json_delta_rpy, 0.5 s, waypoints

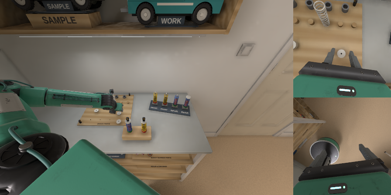R 413 -428 145, 0 0 -100, 0 -100 0, 110. L 487 501 56, 46 20 -87, 39 -92 0, 47. Base. Head 31 41. Camera 125 43 660, 64 38 -66, 51 -86 0

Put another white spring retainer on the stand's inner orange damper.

{"right": {"position": {"x": -0.1, "y": 0.0, "z": 0.0}, "rotation": {"roll": 0.0, "pitch": -0.1, "yaw": 0.0}}, "left": {"position": {"x": 1.1, "y": -1.4, "z": -30.7}, "rotation": {"roll": 0.1, "pitch": 0.1, "yaw": 0.0}}, "base": {"forward": 0.0, "left": -0.1, "turn_left": 0.0}, "head": {"pan": -0.2, "tilt": 0.0}}
